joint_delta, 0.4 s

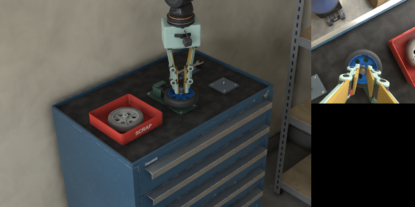R joints -10 44 81 0 55 -135, 912 150 87, 0 0 -100, 58 82 0, 21. Torso joints 152. Camera -209 1211 1001, 65 -54 -54, -66 -75 -3

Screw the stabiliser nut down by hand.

R500500500500500501479
